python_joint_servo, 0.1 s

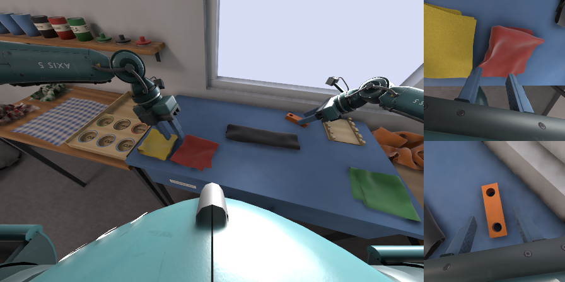R joints 89 67 -100 78 -63 52 -46, 566 -383 834, 41 42 -81, 72 -69 1, 60. L joints 113 44 -114 110 -63 65 42, 412 120 891, -9 -30 -95, -24 -92 31, 40. Torso joints 287. Base. Head 0 49. Camera 107 0 1212, 66 0 -75, 0 -100 0
right.servo_j([1.555, 1.172, -1.740, 1.369, -1.106, 0.905, -0.801])
right.gripper.move(0.060)
left.servo_j([1.976, 0.762, -1.990, 1.913, -1.091, 1.140, 0.725])
left.gripper.move(0.040)
torso.move(0.287)
base.move(0.000, 0.000, 0.000)
head.move(0.002, 0.851)

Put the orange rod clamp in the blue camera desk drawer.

right.servo_j([1.533, 1.150, -1.741, 1.351, -1.104, 0.882, -0.806])
left.servo_j([2.036, 0.713, -2.001, 1.939, -1.124, 1.190, 0.810])
